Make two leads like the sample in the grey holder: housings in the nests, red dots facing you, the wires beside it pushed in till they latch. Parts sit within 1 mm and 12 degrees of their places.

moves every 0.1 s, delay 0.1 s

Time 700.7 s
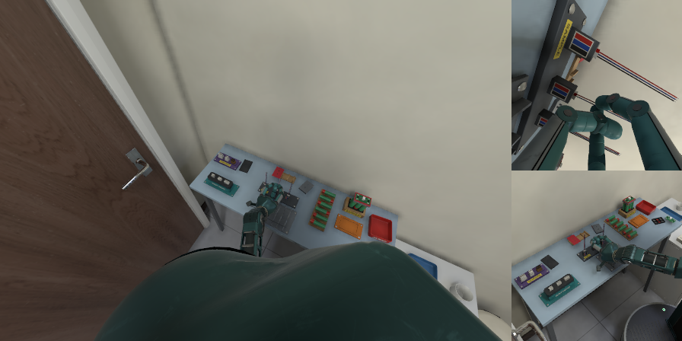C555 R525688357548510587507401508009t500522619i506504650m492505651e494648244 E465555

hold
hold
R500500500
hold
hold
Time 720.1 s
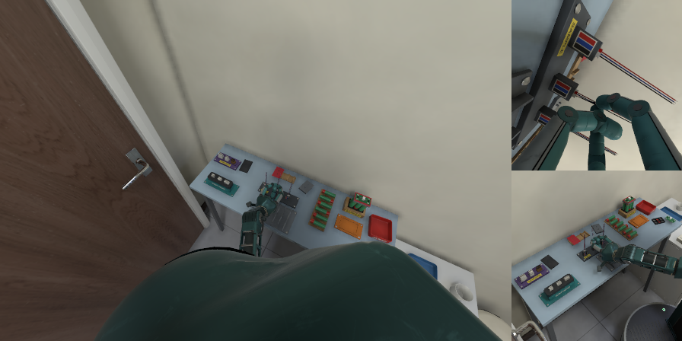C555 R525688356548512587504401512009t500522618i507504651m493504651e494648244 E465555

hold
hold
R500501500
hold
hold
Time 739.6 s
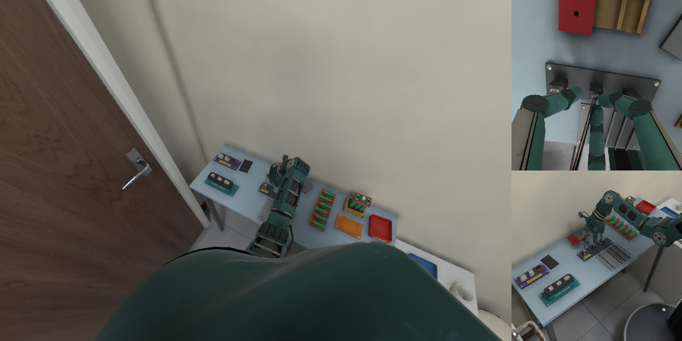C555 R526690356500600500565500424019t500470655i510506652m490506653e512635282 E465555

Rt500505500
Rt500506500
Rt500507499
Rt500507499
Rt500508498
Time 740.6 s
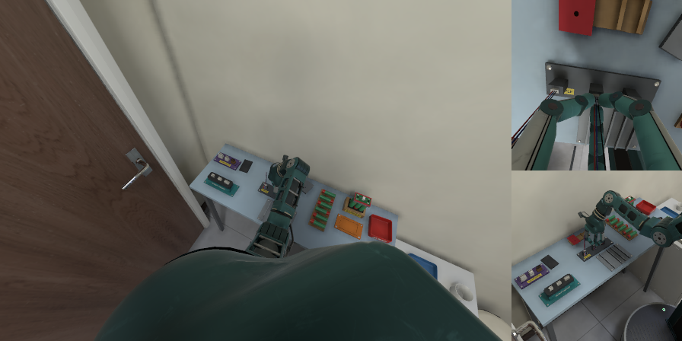C555 R526690356500600500565500424007t500489653i510506652m490506653e512635282 E465555

R500500502t500501500
R500500502
hold
hold
hold
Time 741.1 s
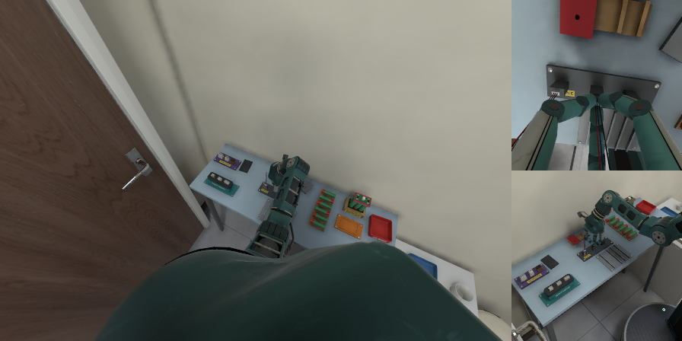C555 R526690357500600500565500424006t500490653i510506652m490506653e512634283 E465555

hold
hold
hold
Rt500502500
hold
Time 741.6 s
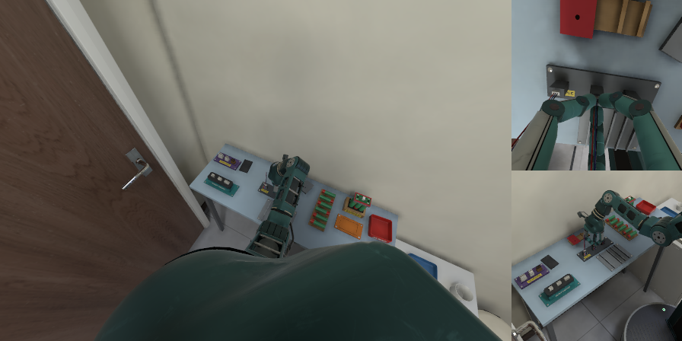C555 R526690357500600500565500424006t500490653i510506652m490506653e512634283 E465555

hold
hold
hold
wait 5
Ri495497497m505497497
hold
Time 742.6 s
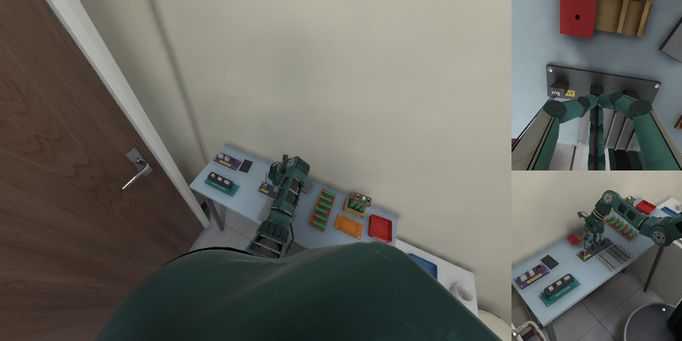C555 R526690357500600500565500424005t500491653i510506652m490506653e512634283 E465555

Ri495497497m505497497
Ri495497497m505497497
Rt500501499
Rt500502499i495497497m505497497
hold
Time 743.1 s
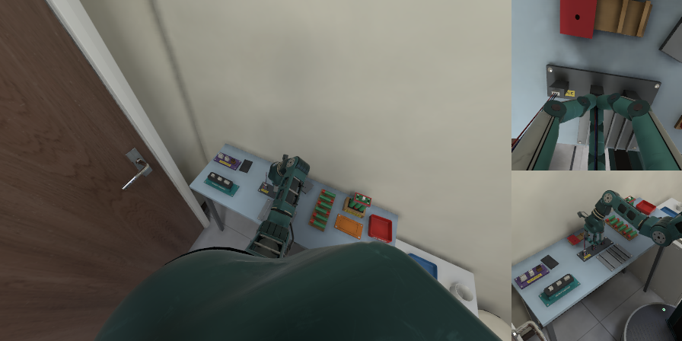C555 R526690357500600500565500424000t500491653i507504650m493504651e512634283 E465555

Rt500503499
Rt500504498
hold
hold
hold
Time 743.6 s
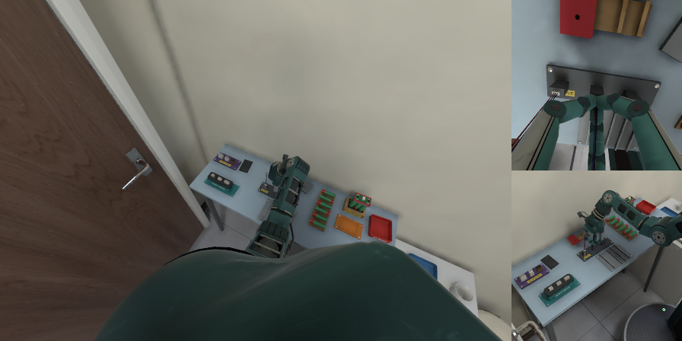C555 R526690357500600500565500424000t500492652i506504650m493504651e512634283 E465555

hold
R500501500
hold
R501501499
R501501499
hold
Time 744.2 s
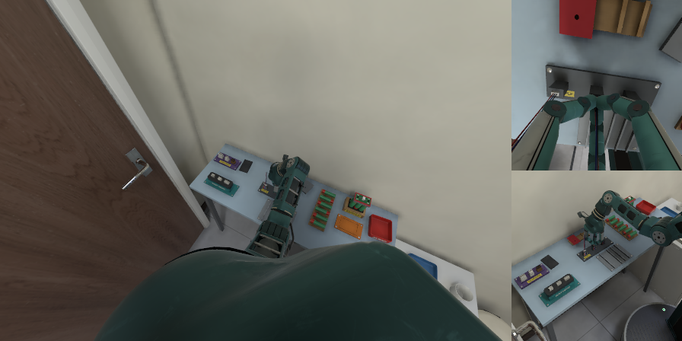C555 R527691357500600500565500424000t500492652i506504650m493504651e512634283 E465555

R500501499
hold
hold
R500502499t500500501i495497497
R501502500
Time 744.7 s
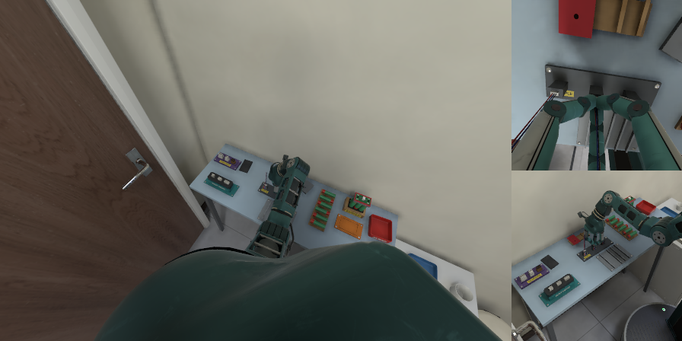C555 R527691357500600500565500424000t500491653i506503650m493504651e512634283 E465555

hold
R500501501t500502499i495497497
Rt500503498
R499500500
R499500500
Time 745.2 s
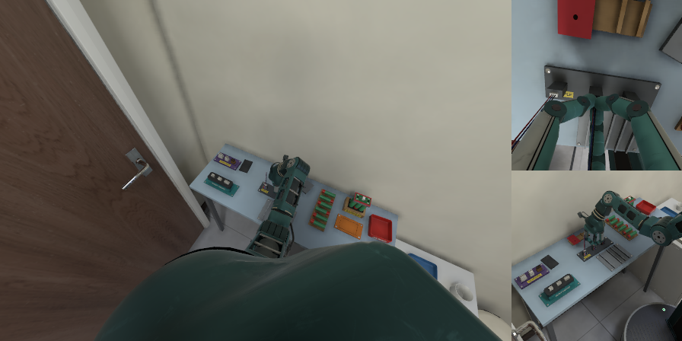C555 R527691357500600500565500424000t500491653i505503649m493504650e512634283 E465555

hold
hold
hold
Rt500497500i502501500m498501500
hold
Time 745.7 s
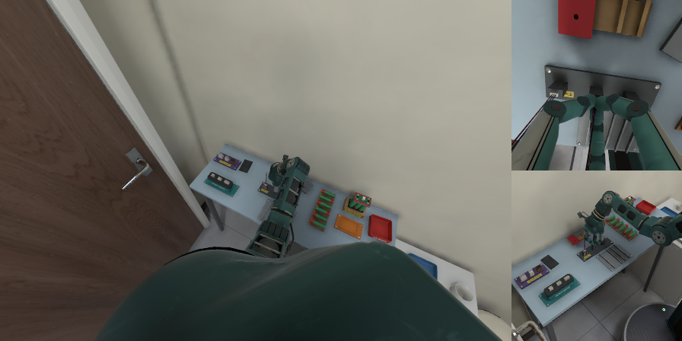C555 R527691357500600500565500424000t500491653i505503649m493504651e512634283 E465555

Rt500497500i502501500m498501500
Rt500497500i502501500m498501500
Rt500497500i502501500m498501500
Rt500497500i504502502m497502501
Rt500497500i505503503m496502502
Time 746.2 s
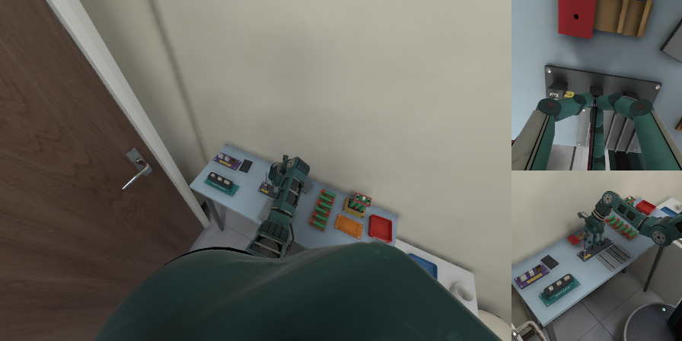C555 R527691357500600500565500424008t500485653i508505649m489506651e512634283 E465555

Rt500497500i505503503
hold
hold
R500499500
R500498500
R499497500
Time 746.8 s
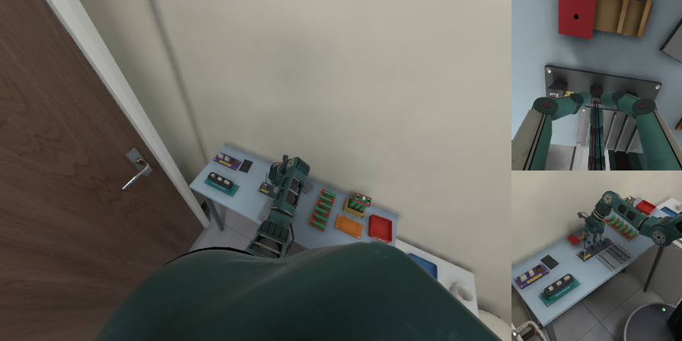C555 R527691357500600500565500424016t500482653i513508652m486508652e512634283 E465555

R498497500
hold
R499500500
hold
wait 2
R499500501
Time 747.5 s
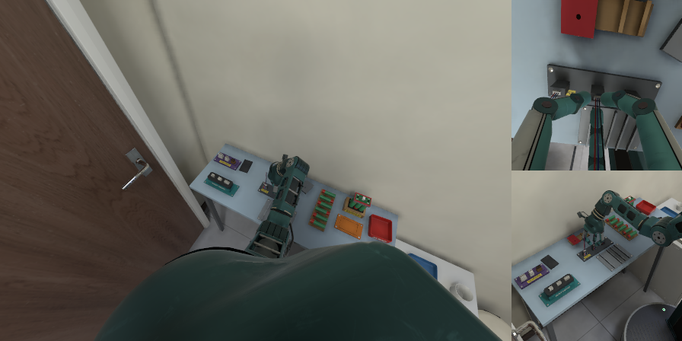C555 R526690357500600500565500424016t500482653i513508652m486508652e512634283 E465555

hold
hold
hold
Ri495497498m505497498
hold
Ri495497498m505497498
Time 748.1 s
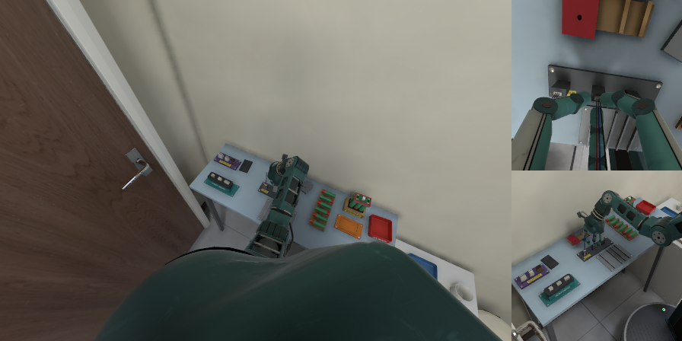C555 R526690358500600500565500424011t500482653i510506651m489506651e512634283 E465555

Ri496497498m505497498
Ri496498498
Ri496497498m504497498
Rm505497498
Ri495497498m505497497
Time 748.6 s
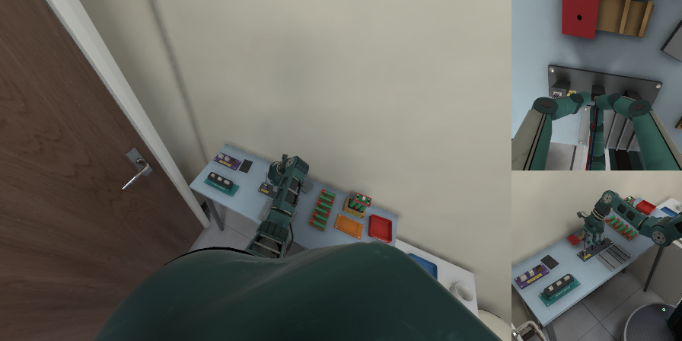C555 R526690358500600500565500424006t500482653i507504650m493504650e512634283 E465555

Rm506497497
Ri495497497
Ri494497497
hold
Rt500503501m505497497
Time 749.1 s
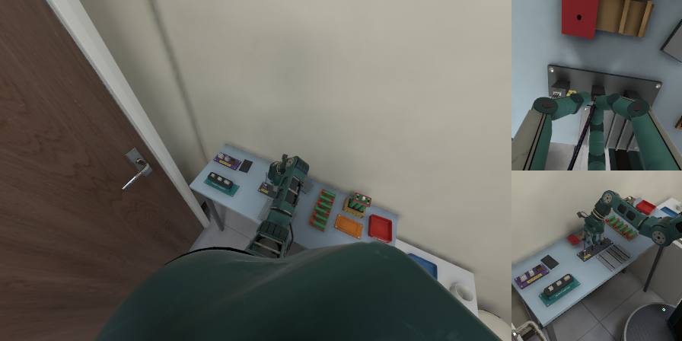C555 R526690358500600500565500424004t500482653i506503650m495503649e512634283 E465555

Ri495497497
Rt500503501
Rt500505500m505497497
Rt500505499
Rt500506498
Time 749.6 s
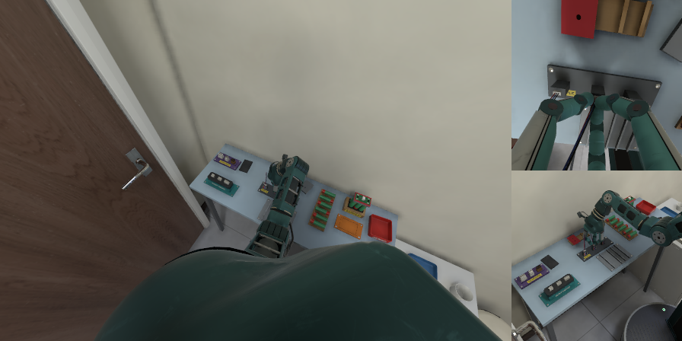C555 R526690358500600500565500424000t500488654i506503650m495503649e512634283 E465555

hold
hold
hold
Rt500505498
Rt500508497
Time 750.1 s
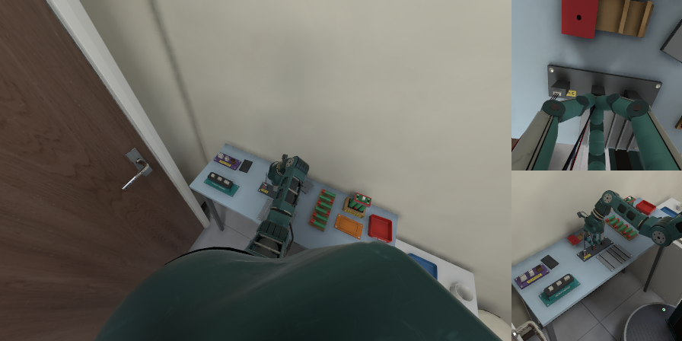C555 R526690358500600500565500424000t500489653i506503650m495503649e512634283 E465555

hold
Rt500509496
Rt500509495m506497496
R501500499
R502499498t500509495
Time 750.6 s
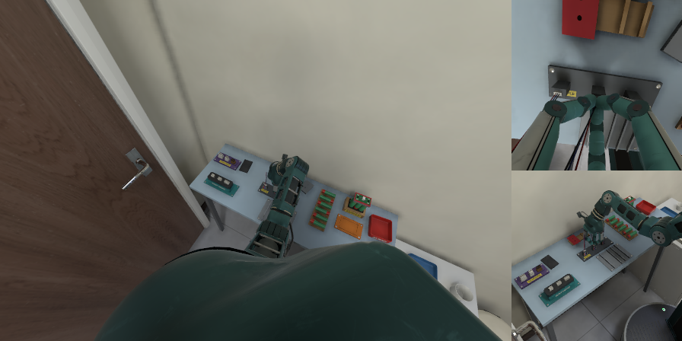C555 R526690358500600500565500424000t500491653i506503650m495503649e512634283 E465555

Rt500508495
hold
hold
R501501499
hold
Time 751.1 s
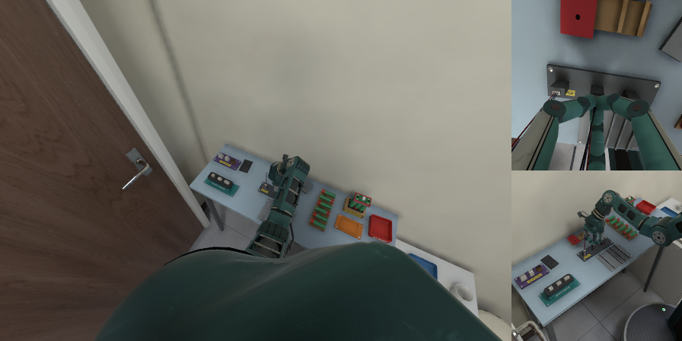C555 R526690357500600500565500424000t500491652i506503650m494503649e512634283 E465555

R502503499
R502504499
R501503499
hold
hold
Rt500496499i503502500m497502500
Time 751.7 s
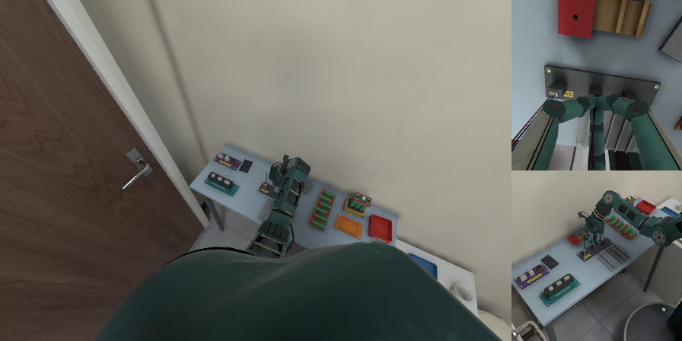C555 R527691357500600500565500424000t500491652i505503649m494503649e512634283 E465555

hold
Rt500496500m497502500
Rt500495500i503502500m497502500
Rt500495501i504502501m496502501
Ri505503502m495503502
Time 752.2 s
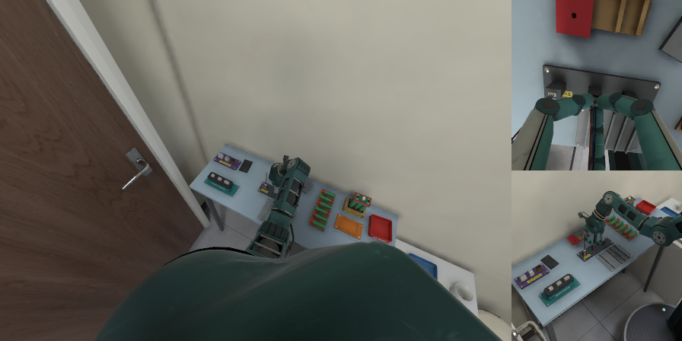C555 R527691357500600500565500424009t500484652i509505649m490506649e512634283 E465555

Ri504502503
Rm498501502
hold
Rm500500501
hold
hold
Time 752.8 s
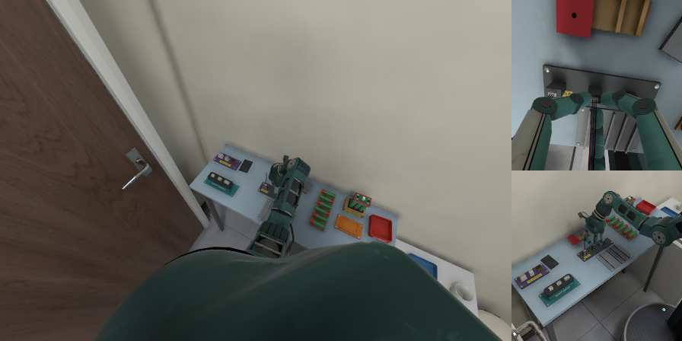C555 R527691357500600500565500424016t500482652i513508652m486508652e512634283 E465555

R499499500
R499497500
R499496500
R499497501
R499498501
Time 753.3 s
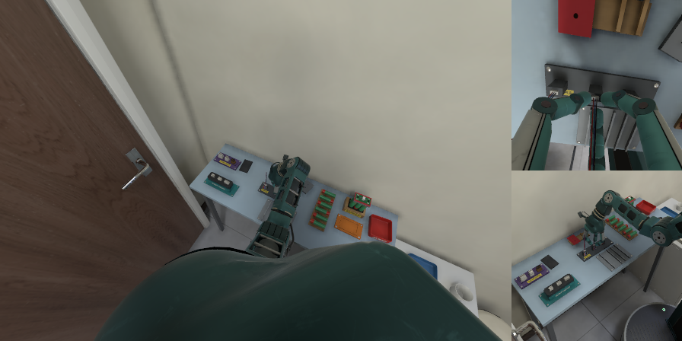C555 R527690357500600500565500424016t500482652i513508652m486508652e512634283 E465555

hold
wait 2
Rt500496500i503502499m497502499
hold
hold
Ri503502499m497502499
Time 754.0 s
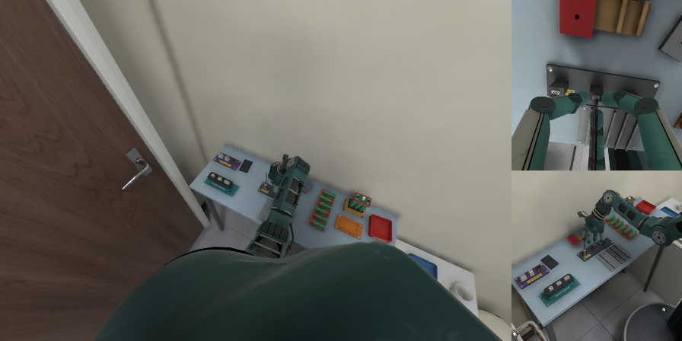C555 R526690357500600500565500424022t500479652i516509651m484509651e512634283 E465555

Ri504502500m496502500
Ri504502500m496503500
Ri505503501m495503501
Ri505503501m495503501
Ri505503501m495503501
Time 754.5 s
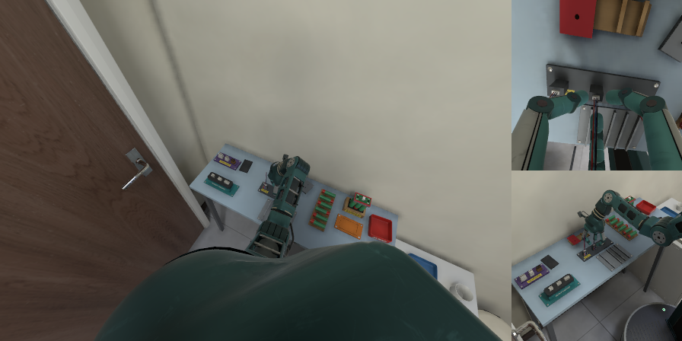C555 R526690357500600500565500424030t500479652i521512651m478512651e512634283 E465555

Ri505503501m495503501
Ri505503501m495503501
Ri505503500m495503500
Ri504502500
R498498501m498501500
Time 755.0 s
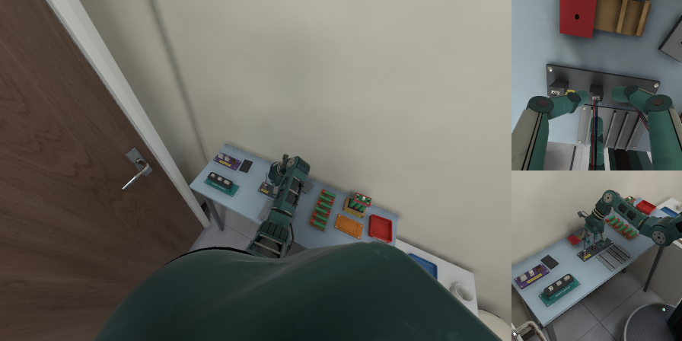C555 R526690357500600500565500424042t500479652i528516652m471517652e512634283 E465555

R497496502
R498496502
hold
hold
hold
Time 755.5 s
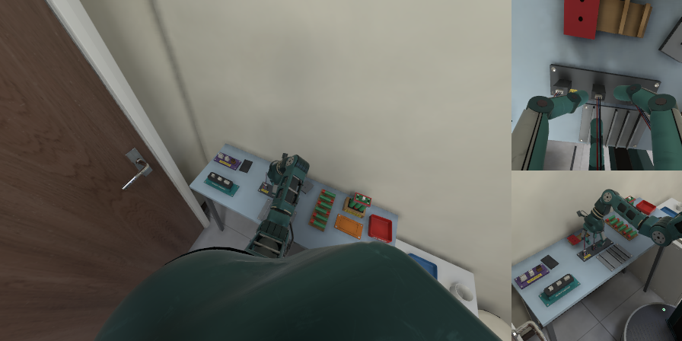C555 R526689358500600500565500424044t500479652i530517652m470517652e512634283 E465555

Ri497498501m503498501
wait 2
Ri497498501m503498501
Ri497498501m503498501
Ri496498500m504498500
Ri495497499m505497499
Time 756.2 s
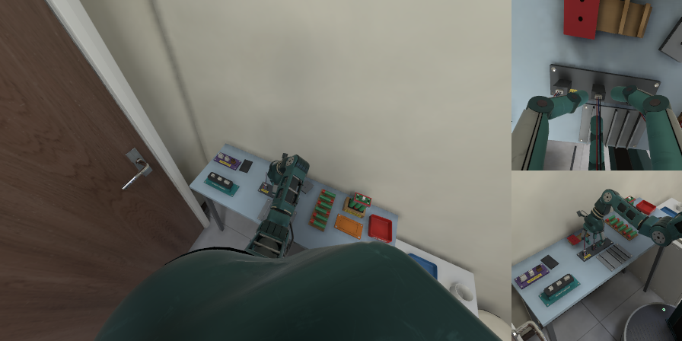C555 R526689358500600500565500424037t500479652i525515654m475515654e512634283 E465555

Ri495497499m505497499
Ri495497499m505497499
Ri495497499m504497499
Ri495497499m504497499
Ri495497499m504497499
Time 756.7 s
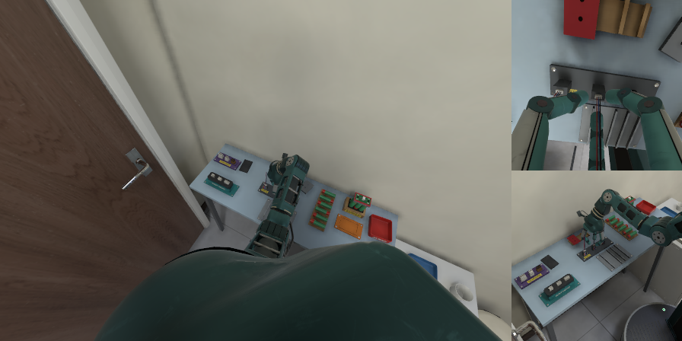C555 R526689358500600500565500424026t500479652i518510653m481511653e512634283 E465555

Ri495497499m504497499
R500501500i495497499m504497499
R500503500i495497498m504497499
R500503500i495497498m504497499
R500502500i495497498m504497499
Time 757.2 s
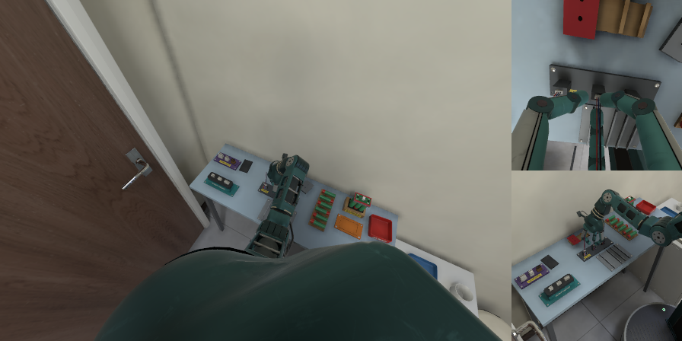C555 R526690358500600500565500424015t500479652i511506651m488507651e512634283 E465555

R500502500i495497499m505497499
R500502499i496497498m505497498
R500502499i495497498m505497498
R500503499i495497497m506497497
hold
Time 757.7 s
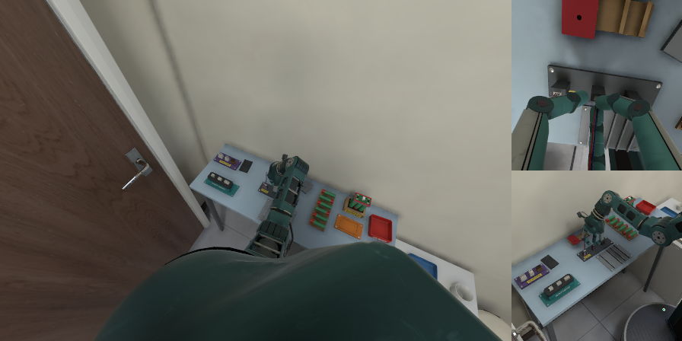C555 R526691358500600500565500424008t500479652i506503649m492505650e512634283 E465555

R500502500i495497497m506496496
hold
hold
hold
Ri503502500m497502500
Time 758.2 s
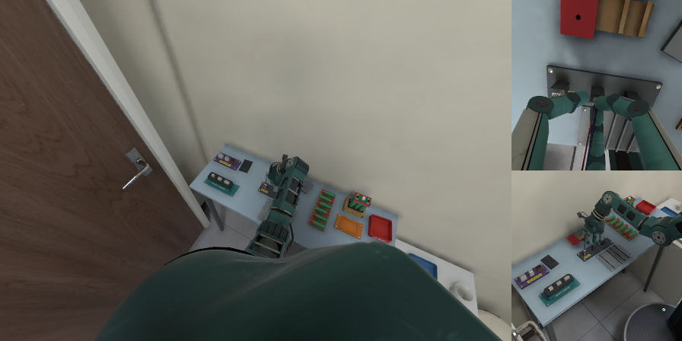C555 R526691358500600500565500424007t500479652i505503649m493504649e512634283 E465555

hold
hold
Ri503502500m497502500
Ri504502501m497502500
Ri506503502m495503502
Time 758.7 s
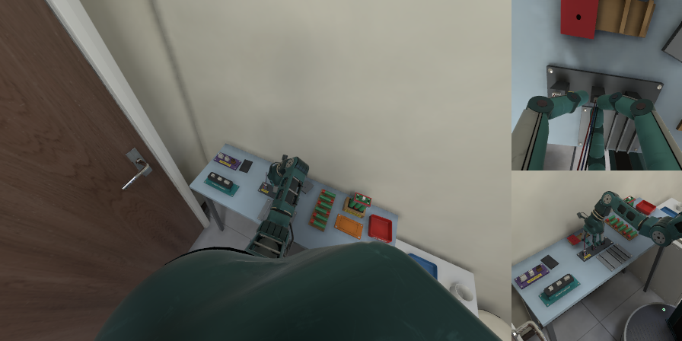C555 R526691357500600500565500424013t500479652i509505649m489506649e512634283 E465555

Ri506503503
hold
Rm499501502
hold
hold
R500498500
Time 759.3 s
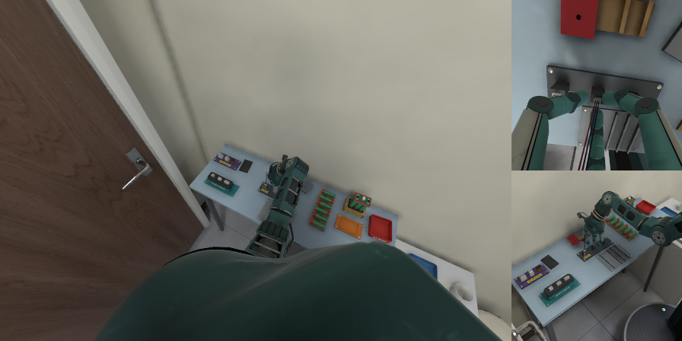C555 R526691358500600500565500424021t500479652i515509652m485509653e512634283 E465555

R500496500
R500495500
R500495500
R500496500
hold
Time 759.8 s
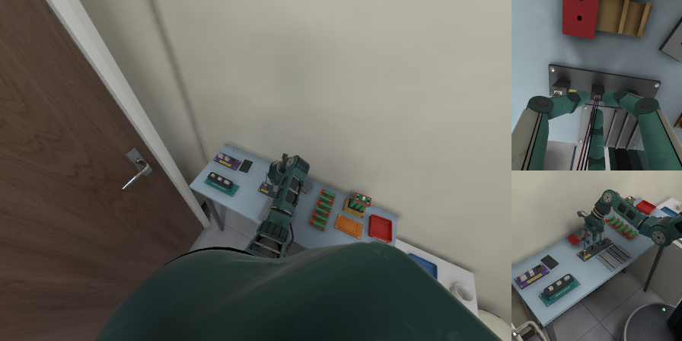C555 R526689358500600500565500424021t500478652i515509652m485509653e512634283 E465555

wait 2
Rt500504501i497498500m503498500
hold
Rt500504501m503498500
Rt500504501i497498500m503498500
Rt500504501i497498500m503498500
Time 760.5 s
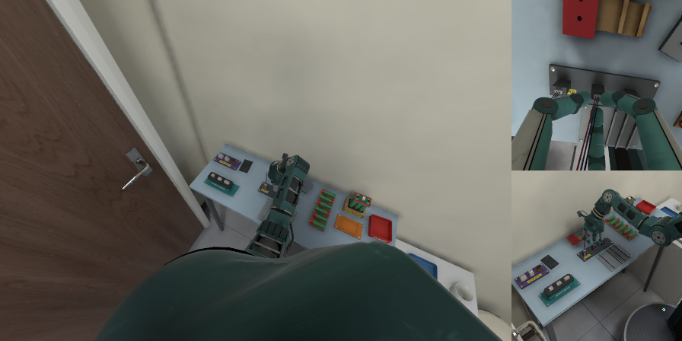C555 R526689358500600500565500424014t500483653i513507652m488507653e512634283 E465555

Rt500505500i497498500m503498500
Rt500507498
hold
hold
hold
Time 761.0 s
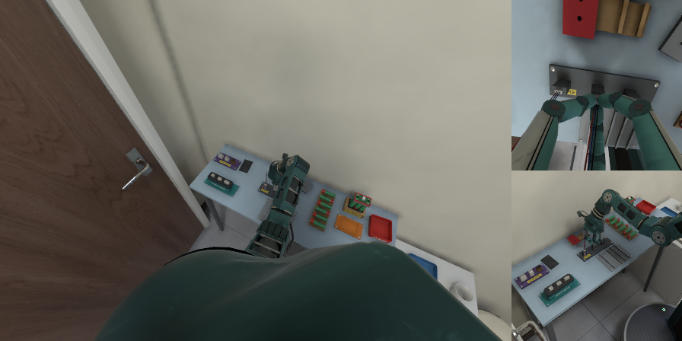C555 R526689358500600500565500424004t500491652i509505652m491505653e512634283 E465555

hold
R500501500
R500502500
R500502500
hold
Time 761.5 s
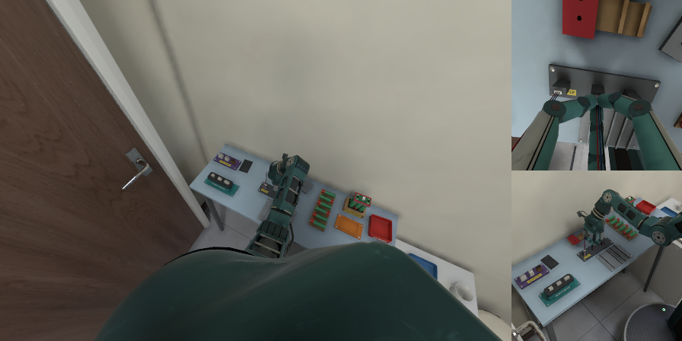C555 R526689358500600500565500424003t500491652i509505652m491505653e512634283 E465555

R500501500
hold
hold
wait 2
Rt500498500i502501500m498501500
hold
